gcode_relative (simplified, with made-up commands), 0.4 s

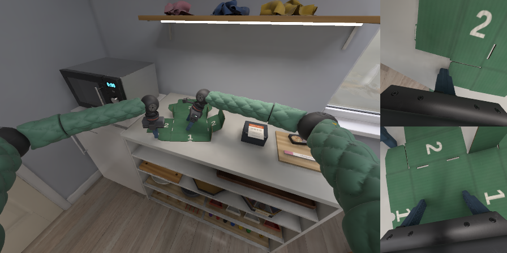R 860 14 18, 0 43 -90, 100 0 0, 89. L 752 196 12, -1 0 -100, 1 -100 0, 0. Base. Head 0 38. Camera 148 1 560, 78 0 -62, 0 -100 0

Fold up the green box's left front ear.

T1 G91 G1 X0.0 Y0.0 Z0.0 A0.0 B0.0 C0.0 S89.6
T2 G91 G1 X-0.1 Y-1.8 Z9.4 A0.0 B0.0 C0.0 S0.4
M100 (base) -0.1 0.1 0.0
